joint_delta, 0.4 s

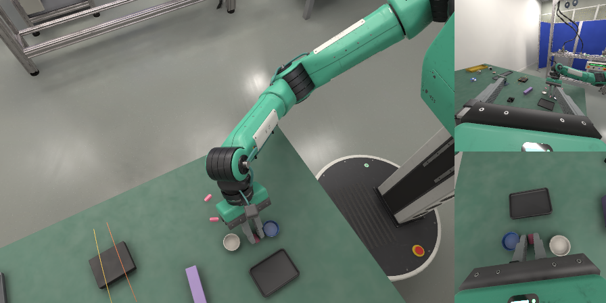R joints 51 7 -45 75 -109 89 -57, 630 67 866, -15 57 -81, 97 25 0, 15. L joints 24 27 36 114 93 -90 138, 537 409 1144, 65 -76 -7, -75 -63 -18, 110. Torso joints 613. Camera 748 229 1609, -15 -47 -87, -95 31 -1

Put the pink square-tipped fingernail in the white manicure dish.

R501499497499495497498494 L501500499499500500500500
